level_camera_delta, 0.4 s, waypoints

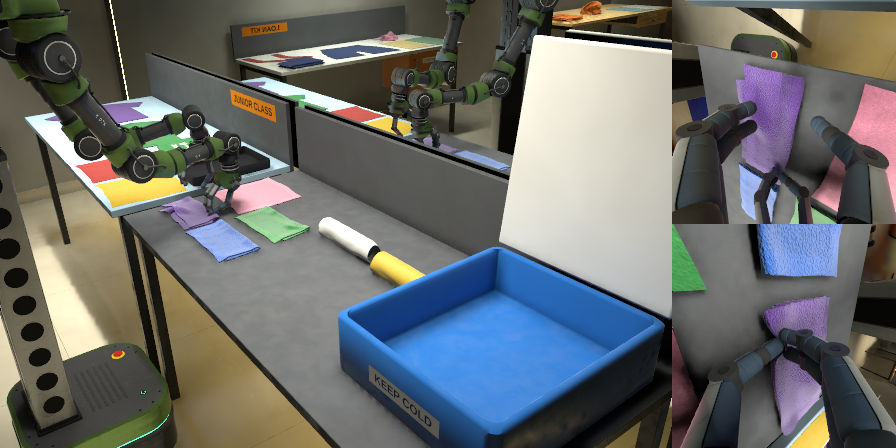R -452 814 1890, -50 79 -36, -64 -61 -46, 0, tips 0 -10 144, 12 3 146, -12 6 146. L -536 766 2029, -34 91 -25, 71 42 57, 59, tips 0 39 146, 12 -38 146, -12 -37 147. Base. Camera 1644, -2 42 91, 100 4 0

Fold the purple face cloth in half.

R500500500t500523487i500482490m500483491 L485491488519491479501t500500500i500500500m500500500 B500500500
